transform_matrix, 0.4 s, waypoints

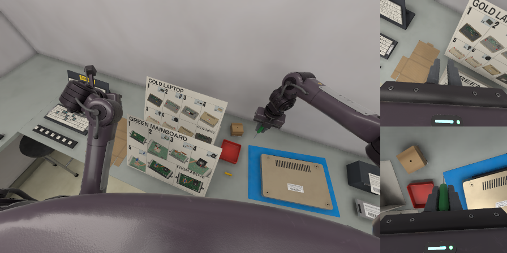R 536 -288 166, 0 0 -100, -30 -95 0, 18. L 495 330 329, 56 6 -83, 10 -99 0, 14. Base. Camera 125 6 812, 52 5 -85, 9 -100 0
right matrix: 0.954 -0.301 0.001 0.536 -0.301 -0.954 -0.002 -0.288 0.001 0.002 -1.000 0.166; gripper: 0.018
left matrix: 0.822 0.100 0.561 0.495 0.081 -0.995 0.059 0.330 0.564 -0.003 -0.826 0.329; gripper: 0.014
base: 0.000 0.000 0.000

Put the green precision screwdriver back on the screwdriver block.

right matrix: 0.969 0.247 -0.003 0.573 0.247 -0.969 -0.001 -0.254 -0.003 0.001 -1.000 0.166; gripper: 0.000
left matrix: 0.826 0.090 0.556 0.494 0.071 -0.996 0.056 0.330 0.559 -0.007 -0.829 0.329
